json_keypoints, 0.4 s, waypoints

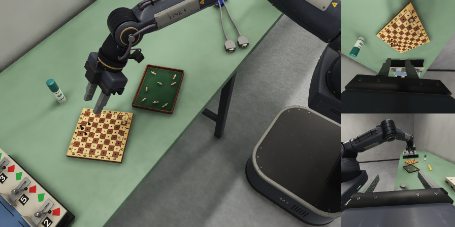R 453 -63 215, -9 99 -7, 100 9 -2, 110. L 577 619 136, 18 57 -80, -96 27 -3, 40. Camera 134 809 755, 36 -39 -85, -79 -61 -5
{"right": {"points": [463.7, -181.9, 223.0, 388.6, -68.1, 215.9, 518.1, -57.1, 213.4]}, "left": {"points": [555.4, 550.2, 232.3, 548.4, 626.8, 135.5, 606.3, 610.7, 137.2]}}

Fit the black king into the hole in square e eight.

{"right": {"points": [463.7, -181.8, 223.2, 388.7, -68.0, 216.0, 518.2, -57.0, 213.6]}, "left": {"points": [546.6, 543.2, 244.7, 538.9, 619.8, 147.9, 596.8, 604.0, 149.4]}}
